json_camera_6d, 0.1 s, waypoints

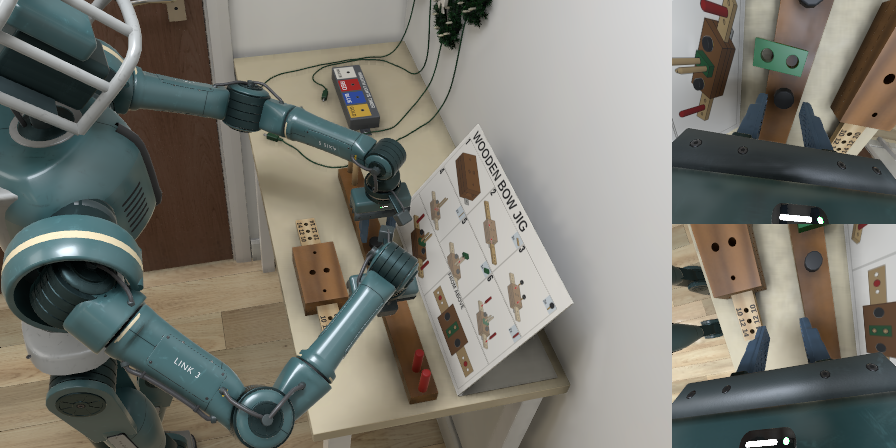R 68 143 1313, -10 37 92, 98 -14 16, 40. L 82 20 1488, -4 67 74, -98 13 -17, 42. Base. Camera 1185, 3 -67 -75
{"right": {"position": [0.068, 0.143, 1.313], "rotation": [-0.191, -0.918, 0.348, 0.976, -0.142, 0.163], "gripper": 0.040}, "left": {"position": [0.082, 0.020, 1.488], "rotation": [0.213, 0.731, -0.648, -0.976, 0.132, -0.172], "gripper": 0.042}, "base": [0.000, 0.000, 0.000]}

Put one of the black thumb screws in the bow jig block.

{"right": {"position": [0.068, 0.143, 1.313], "rotation": [-0.199, -0.915, 0.350, 0.975, -0.150, 0.163], "gripper": 0.040}, "left": {"position": [0.083, 0.033, 1.501], "rotation": [0.212, 0.734, -0.645, -0.976, 0.135, -0.168], "gripper": 0.042}, "base": [0.000, -0.001, 0.001]}
